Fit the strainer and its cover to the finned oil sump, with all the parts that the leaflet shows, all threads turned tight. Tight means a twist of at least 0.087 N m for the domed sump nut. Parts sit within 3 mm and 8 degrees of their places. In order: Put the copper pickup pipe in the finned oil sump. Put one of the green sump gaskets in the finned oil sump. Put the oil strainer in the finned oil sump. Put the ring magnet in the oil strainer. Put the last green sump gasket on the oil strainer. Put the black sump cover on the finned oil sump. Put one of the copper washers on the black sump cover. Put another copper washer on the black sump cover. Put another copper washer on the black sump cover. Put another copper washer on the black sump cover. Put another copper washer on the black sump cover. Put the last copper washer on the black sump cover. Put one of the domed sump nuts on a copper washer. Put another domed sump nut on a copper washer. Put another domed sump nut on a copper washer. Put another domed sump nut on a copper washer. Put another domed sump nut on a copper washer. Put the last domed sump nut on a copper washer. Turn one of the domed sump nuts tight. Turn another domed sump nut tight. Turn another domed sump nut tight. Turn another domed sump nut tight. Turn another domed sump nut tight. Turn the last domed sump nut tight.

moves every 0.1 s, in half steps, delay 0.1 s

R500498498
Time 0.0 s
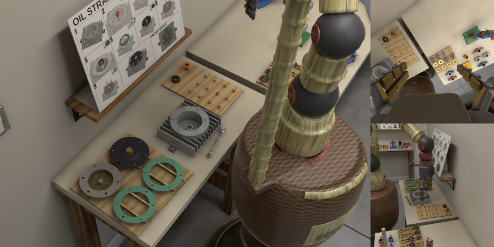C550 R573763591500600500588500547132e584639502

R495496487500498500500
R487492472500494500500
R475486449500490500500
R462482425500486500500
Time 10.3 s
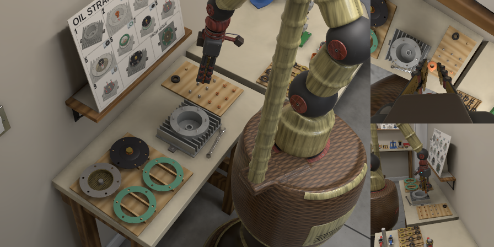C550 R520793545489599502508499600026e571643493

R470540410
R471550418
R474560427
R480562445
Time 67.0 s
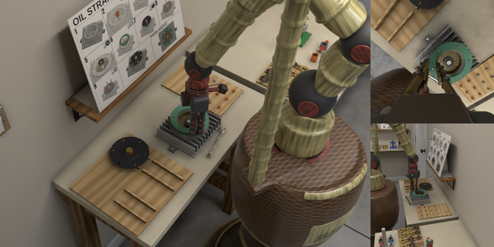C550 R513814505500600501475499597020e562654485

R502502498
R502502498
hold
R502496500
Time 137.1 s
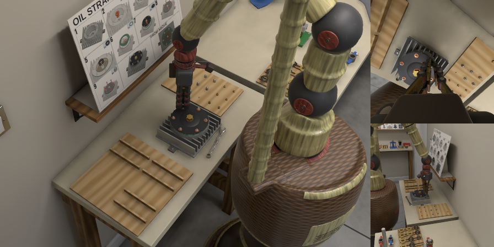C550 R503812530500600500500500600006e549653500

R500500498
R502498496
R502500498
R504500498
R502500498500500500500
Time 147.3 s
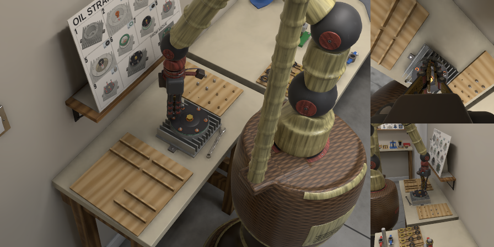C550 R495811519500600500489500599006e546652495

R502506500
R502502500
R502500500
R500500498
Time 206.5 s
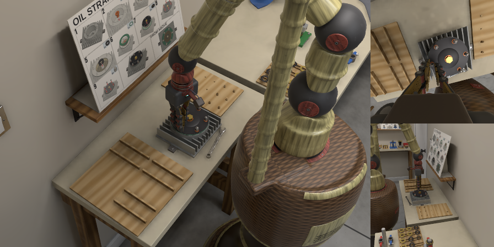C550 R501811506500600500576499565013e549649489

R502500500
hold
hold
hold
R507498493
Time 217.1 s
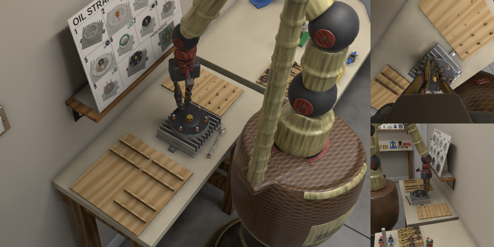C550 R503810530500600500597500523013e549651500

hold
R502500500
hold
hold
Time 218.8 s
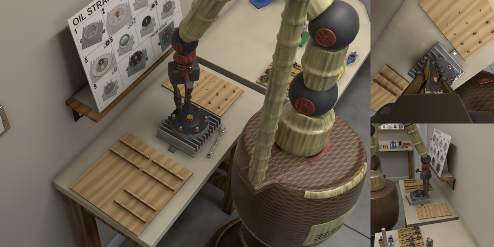C550 R503812527501600501597499523013e547652499

R513500532
R492498574
R485500545
R487500492
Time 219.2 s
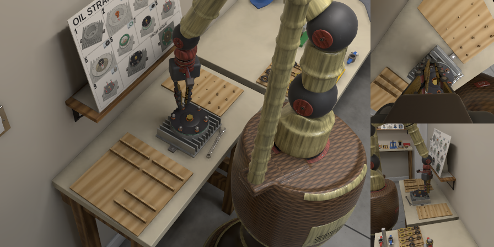C550 R502812534500600500597500523013e548652502

R495496457
R505494454
R517496460
R522498480
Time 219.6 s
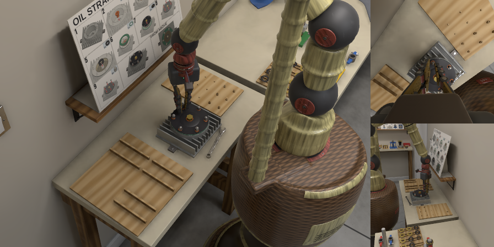C550 R503812527500600501597499523013e547652499

R512498534
R492496574
R485500545
R487500489
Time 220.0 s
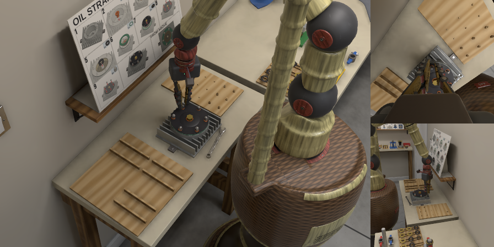C550 R502812534500600500597501523013e548652502

R495496457
R507496454
R516496462
R522498480
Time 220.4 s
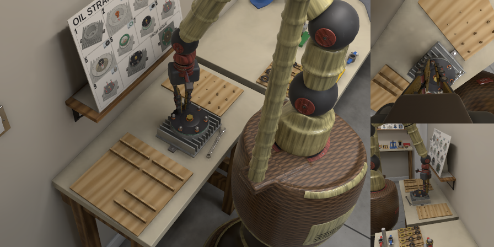C550 R503812528501600500597499523014e547652499

R513500532
R492498574
R487498545
R487500492
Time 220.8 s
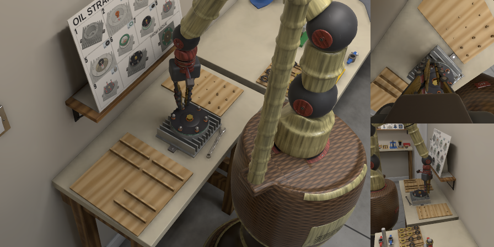C550 R503812534499600500597501523013e548652502

R495496457
R505496454
R516498462
R524500481
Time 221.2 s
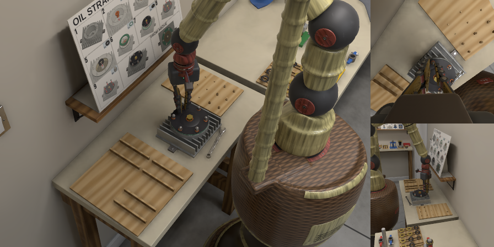C550 R503812527500600501597500523013e547652500

R513498532
R492496574
R485500545
R487500494
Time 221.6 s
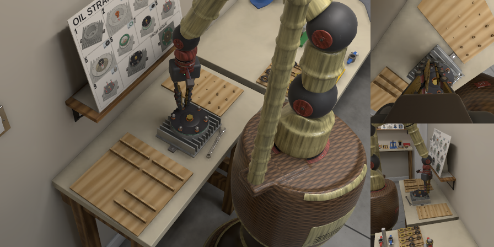C550 R502812533499600500597501523013e548652502

R494498459
R505494456
R524496450
R529498459
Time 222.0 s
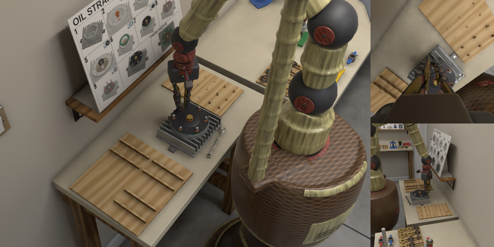C550 R503813529500600501597499523013e547652500

R511498525
R492500576
R484500553
R484500498
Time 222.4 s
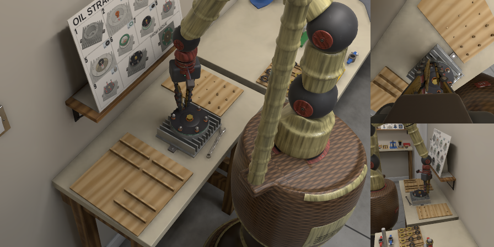C550 R503812533499600500597501523013e547652502

R494498461
R505494454
R522496450
R533498453
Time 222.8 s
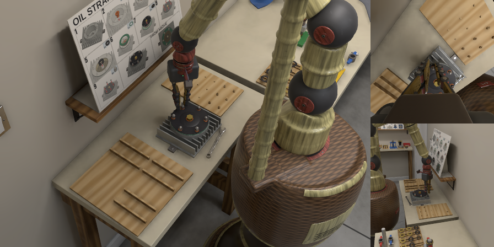C550 R502813531499600502597500524014e547652500

R513496511
R495500566
R490500551
R498502500
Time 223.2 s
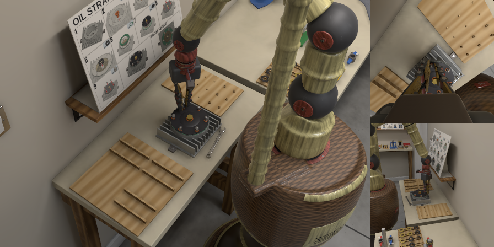C550 R503812530500600501597500524014e548652502

R505502474
R506504479
R505506489
R502504498
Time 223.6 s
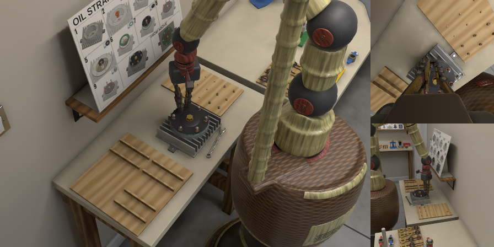C550 R503814530500600500597500523013e547652501

hold
hold
hold
R502496498500500500487
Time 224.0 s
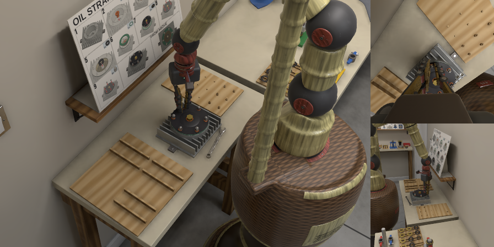C550 R503814530500600500597500523013e546653502

hold
hold
hold
hold
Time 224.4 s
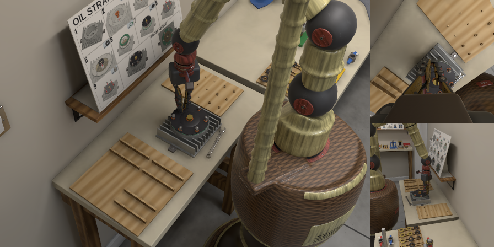C550 R503814530500600500597500523010e546653502

hold
hold
hold
hold
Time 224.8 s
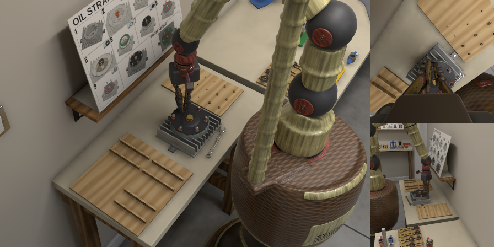C550 R503814530500600500597500523008e546653502

hold
hold
hold
R502496498500526500500
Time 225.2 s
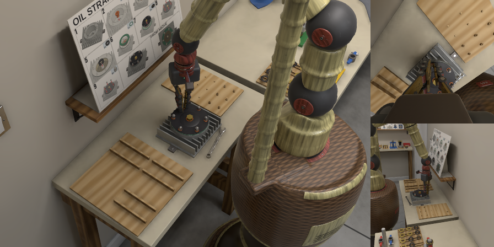C550 R503814530500600500597500523008e546653502

R502496498500552500500
R502496498500562502500
R502496498500562502500
R502496498500562500500
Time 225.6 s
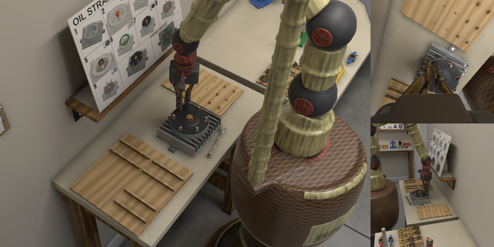C550 R503814530500600500599500487006e546653502

R502496498500562500500
R502496498500564500500
R502496500500560502500
R502496500500538502500
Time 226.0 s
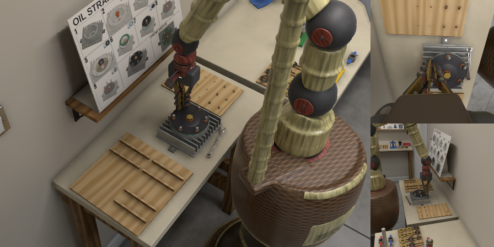C550 R503814530501600500583499444007e546653502

hold
hold
hold
hold
R502496500502502500510
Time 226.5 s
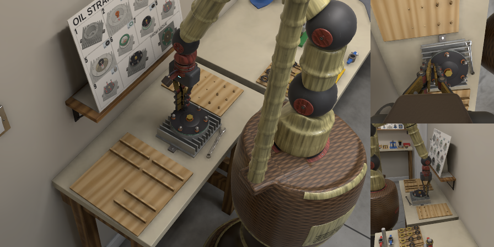C550 R503814529500600500577500436007e546653502

hold
hold
hold
hold
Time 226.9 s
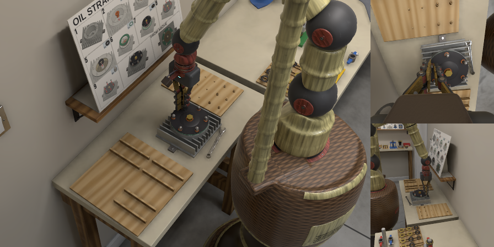C550 R503814529500600500576500435008e546653501

hold
hold
hold
R504488496500496500500
R504470496500492500500
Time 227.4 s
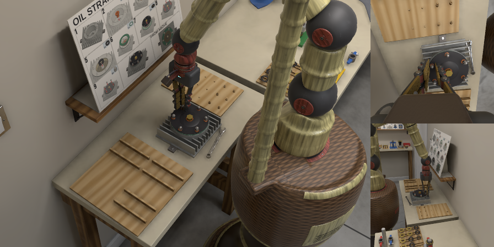C550 R503814530500600500576500435017e546653501

R510458483500470500496
R520454462500436500500
R528460445500412500500
R533474435500402500500
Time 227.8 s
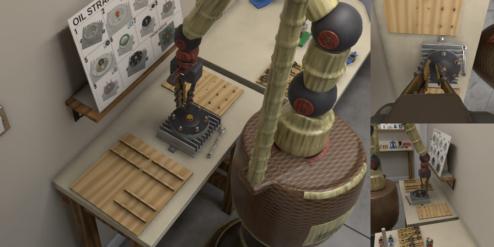C550 R504808527500600500586500449017e553648496

R534492433498400498500
R533506435498402498500
R528518447498414498500
R521524460498434500500
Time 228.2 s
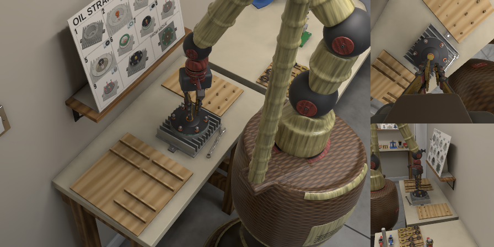C550 R512804512500600501596500529013e560645488

R513524475498454500500
R509520487500470500500
R505514494500484500500
R504508498
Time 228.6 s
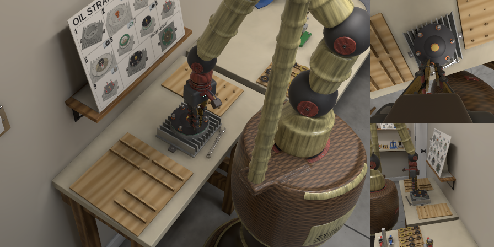C550 R514810506500600501578499563013e557646487

R504504498
R502502498500500502500
hold
R502498500500500500500
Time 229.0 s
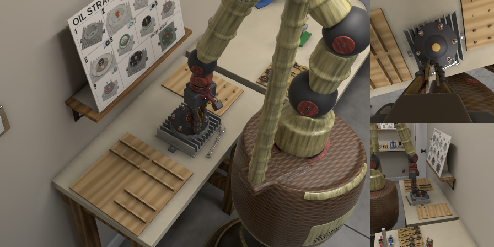C550 R515812505500600500576500565013e556647488

hold
hold
R504496498
R505496494
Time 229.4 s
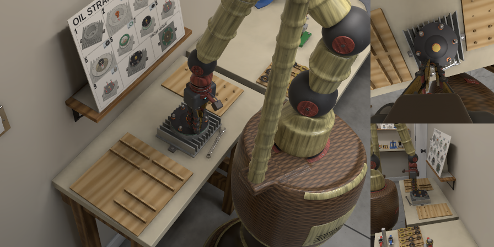C550 R514812506500600500576500565013e555647488

R507498489
R516498486e509500493
R530498483e517498490
R515496506e506500503
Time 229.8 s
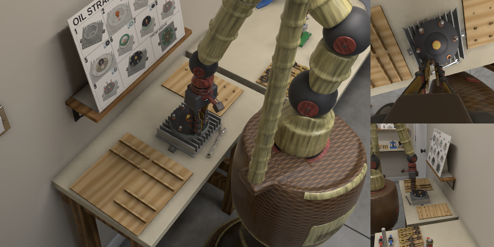C550 R516812504500600500576500565013e557647487

R477498544e475508525
R462498548e465512524
R481498508e482506502
R503502472e496500483
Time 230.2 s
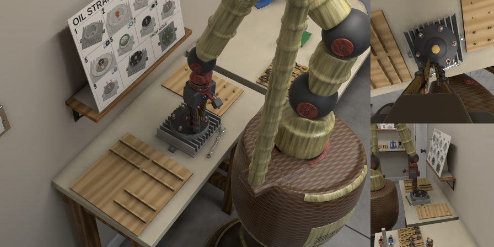C550 R513811508500600500576501565013e555648490

R519498460e506496481
R530498465e511496487
R535498478e517494492
R515496510e505500509
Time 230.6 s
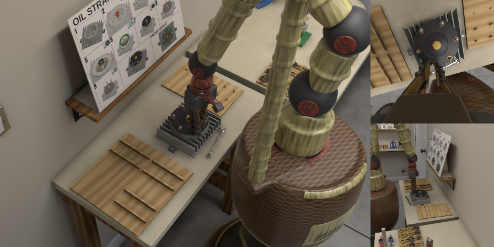C550 R516812503500600501576499565013e556647486

R474498553e477508530
R460498552e467512527
R479500510e482506502
R505502470e496500485
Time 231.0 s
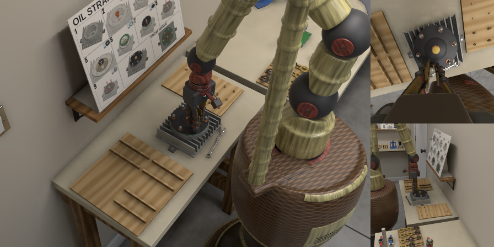C550 R514811507500600500576500565014e555648490

R519498458e508496481
R534498464e514496485
R537496476e519494494
R515496510e503498508
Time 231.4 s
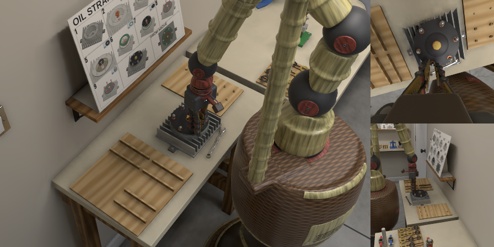C550 R515812504500600501576499565014e556648486

R472498553e475510529
R460500552e467512529
R479502510e481506504
R505502470e498500486
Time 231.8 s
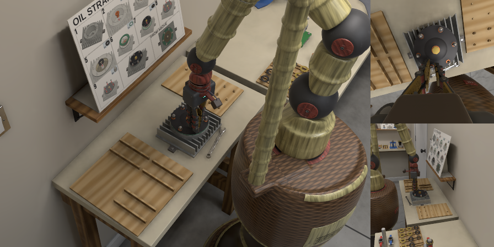C550 R513812508500600500576500565013e555648490

R521498460e506496481
R534498462e512496485
R535496476e517494494
R515498512e505500509
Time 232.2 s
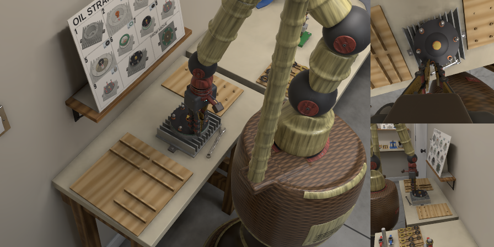C550 R516812503500600501576499565013e556648486

R474498555
R460498554
R479502510
R505502470
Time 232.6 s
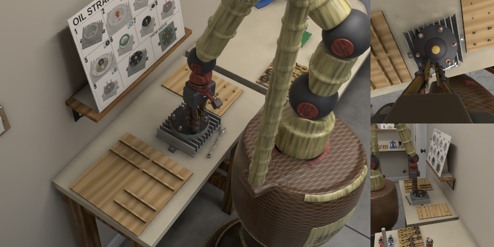C550 R513812508500600500576500565013e555648490

R521498460
R534496464
R535496476
R515498510
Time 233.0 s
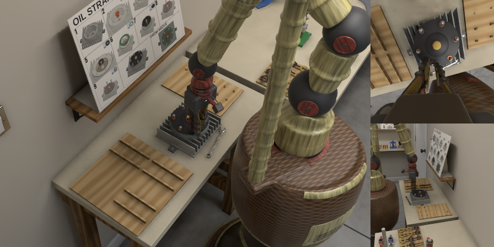C550 R515813504500600501576499565014e556648487

R474498553
R460498552
R481500510
R505502472
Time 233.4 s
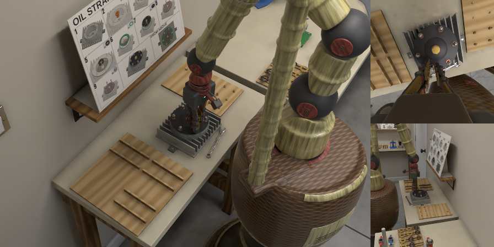C550 R514812507500600500576500565014e555649490

R521498460
R530496465
R535496478
R517498508
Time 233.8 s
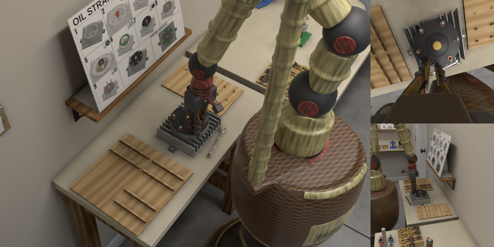C550 R516813503500600501576499565013e556648487

R474496553
R462498552
R481498510
R492498485
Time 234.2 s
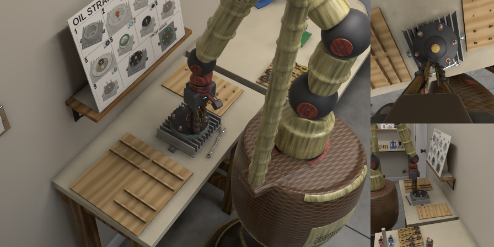C550 R515813506501600498576500565014e554649490

R505498476
R521498472
R534498480
R519496506
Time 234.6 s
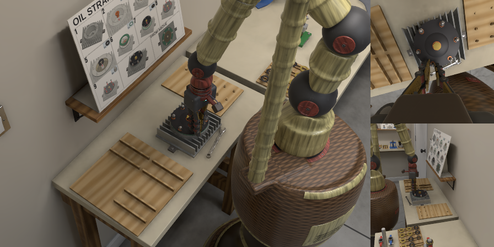C550 R515813504501600500576499565013e556648487

R476496550
R466498553
R490500515
R501502494
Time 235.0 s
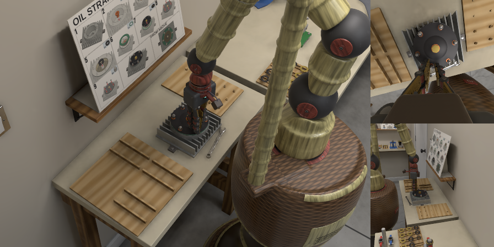C550 R515812506501600498576500565015e554648490

R505504492
R507506495
R506506497
hold
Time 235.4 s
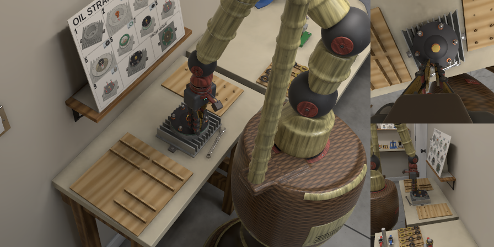C550 R515814506500600500576500565013e554649489

R502498498
hold
hold
R502498500500500500487
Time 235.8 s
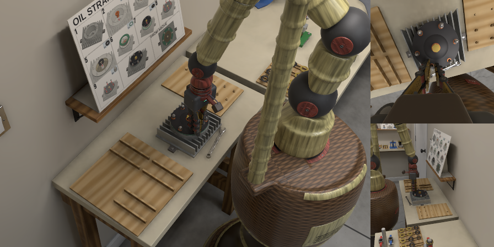C550 R515814506500600500576500565013e554649489

hold
hold
hold
hold
